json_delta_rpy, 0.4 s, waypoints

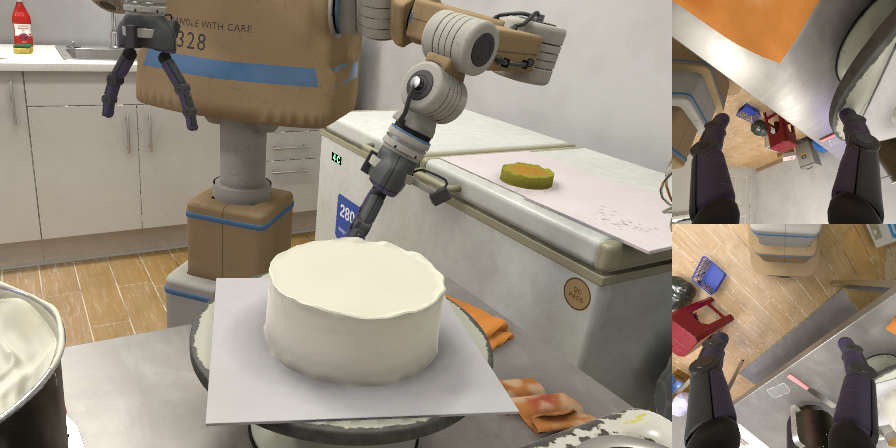R 346 7 1073, 0 0 -100, 0 100 0, 126, tips 0 -74 146, 0 74 147. L 405 355 946, 22 -36 -91, 97 21 15, 126, tips 0 74 146, 0 -74 147. Camera 1149 550 1281, -89 -26 -37, -30 95 7

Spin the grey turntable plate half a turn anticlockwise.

{"right": {"position": {"x": 0.5, "y": 0.1, "z": 0.2}}, "left": {"position": {"x": 53.6, "y": -75.3, "z": -4.7}, "rotation": {"roll": -1.9, "pitch": -0.7, "yaw": 1.8}, "grip": 0.92, "thumb": {"thumb_x": 0.0, "thumb_y": -4.2, "thumb_z": 1.3}, "index": {"index_x": 0.0, "index_y": -0.1, "index_z": 0.0}}}
